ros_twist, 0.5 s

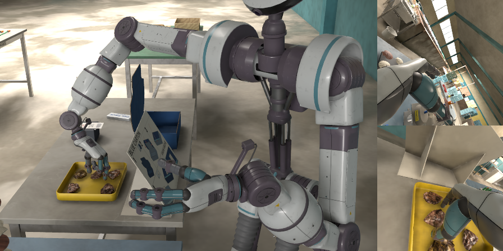R 266 -690 27, 1 -5 -100, -17 98 -5, 47, tips 22 12 153, 21 103 155, 9 54 93. L 633 91 452, 41 -91 11, -91 -40 8, 119, tips 21 13 152, 30 -130 154, 6 -130 154. Base. Camera 1191 737 942, -67 -64 -39, -69 73 -1

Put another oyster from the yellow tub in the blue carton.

right_twist: {linear: {x: 0.002, y: -0.002, z: -0.033}, angular: {x: 0.00, y: 0.00, z: 0.00}}
right_gripper: {position: 0.028}
right_thumb: {thumb_x: 0.004, thumb_y: 0.027, thumb_z: -0.040}
right_index: {index_x: 0.006, index_y: -0.030, index_z: -0.039}
right_middle: {middle_x: 0.000, middle_y: 0.000, middle_z: 0.000}
left_twist: {linear: {x: 0.000, y: 0.000, z: 0.000}, angular: {x: 0.00, y: 0.00, z: 0.00}}
left_gripper: {position: 0.119}
left_thumb: {thumb_x: 0.000, thumb_y: 0.000, thumb_z: 0.000}
left_index: {index_x: 0.000, index_y: 0.000, index_z: 0.000}
left_middle: {middle_x: 0.000, middle_y: 0.000, middle_z: 0.000}
cmd_vel: {linear: {x: 0.000, y: 0.000}, angular: {z: 0.000}}
